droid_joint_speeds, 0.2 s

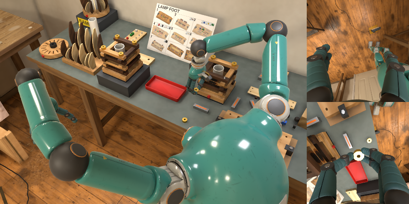R joints 125 72 -101 117 114 -77 -34, 396 -188 195, -1 -1 -100, -13 99 -1, 16, tips 0 -17 145, 12 15 146, -12 16 146. L joints -6 137 20 77 135 -95 94, 401 458 358, 0 -1 -100, 0 -100 1, 126, tips 0 75 145, 12 -74 147, -12 -74 147. Torso joints 471. Base. Camera -316 449 1112, 60 -34 -73, -53 -84 -5

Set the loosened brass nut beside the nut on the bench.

[-0.20, -0.20, -0.34, 0.12, -0.32, 0.51, 2.15, 0.99, 0.000, 0.000, 0.000, 0.000, 0.000, 0.000, 0.000, 0.000, 0.000, -0.01, 0.00, 0.00, 0.00, 0.00, 0.01, 0.00, 0.00, 0.000, 0.000, 0.000, 0.000, 0.000, 0.000, 0.000, 0.000, 0.000, 0.002, 0.000, 0.000, 0.00]
